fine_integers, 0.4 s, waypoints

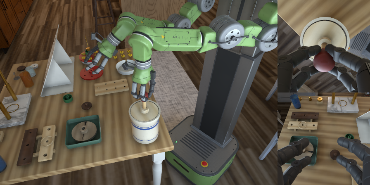R 591 -329 298, 66 -33 -67, -44 -90 0, 47, tips 18 -31 147, 18 31 147, -18 31 147, -18 -31 147. L 522 -48 252, 0 -1 -100, -96 -29 0, 5, tips 21 9 144, 18 -12 144, -18 -11 144, -18 13 144. Base. Camera 953 432 831, -49 -58 -66, -74 67 -4
59119,-32875,29829,26467,-6181,11690,4657,1842,-3146,14671,1842,3111,14664,-1842,3088,14679,-1842,-3118,14657,52242,-4764,25199,25255,-18647,103,521,2087,931,14398,1842,-1190,14407,-1842,-1128,14415,-1842,1302,14443,0,0,0

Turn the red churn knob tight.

59135,-32908,29824,26473,-6185,11685,4675,1842,-3170,14675,1842,3166,14679,-1842,3121,14684,-1842,-3130,14680,51999,-4926,24720,14229,-27976,85,0,1856,-344,13753,1842,939,13331,-1842,880,13430,-1842,-928,13345,-8,-9,-1
